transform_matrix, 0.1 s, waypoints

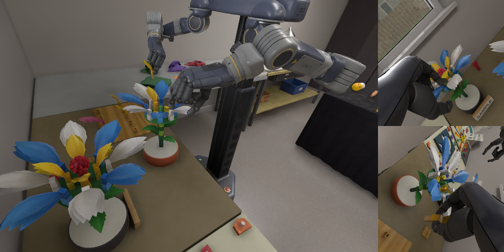R 403 -81 340, 40 3 -92, -6 100 1, 3, tips 15 33 124, 16 58 125, 6 45 65, -10 43 57, -22 41 52. L 523 378 405, 31 -15 -94, -84 41 -35, 19, tips 15 -23 125, 15 -71 126, 7 -44 75, -10 -40 66, -21 -39 59. Base. Camera 737 711 625, -48 -67 -57, -84 53 9
right matrix: -0.915 -0.057 0.399 0.403 -0.049 0.998 0.030 -0.081 -0.400 0.008 -0.917 0.340; gripper: 0.003; thumb: 0.015 0.033 0.124; index: 0.016 0.058 0.125; middle: 0.006 0.045 0.065; ring: -0.010 0.043 0.057; little: -0.022 0.041 0.052
left matrix: -0.435 -0.845 0.311 0.523 -0.900 0.408 -0.151 0.378 0.001 -0.346 -0.938 0.405; gripper: 0.019; thumb: 0.015 -0.023 0.125; index: 0.015 -0.071 0.126; middle: 0.007 -0.044 0.075; ring: -0.010 -0.040 0.066; little: -0.021 -0.039 0.059
base: 0.000 0.000 0.000

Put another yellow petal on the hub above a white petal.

right matrix: -0.910 -0.070 0.408 0.418 -0.060 0.997 0.038 -0.043 -0.409 0.010 -0.912 0.375; gripper: 0.000; thumb: 0.016 0.041 0.122; index: 0.017 0.052 0.123; ring: -0.010 0.042 0.057; little: -0.021 0.041 0.051
left matrix: -0.441 -0.843 0.308 0.523 -0.898 0.412 -0.157 0.378 0.006 -0.345 -0.938 0.405; index: 0.015 -0.070 0.126; ring: -0.010 -0.041 0.065
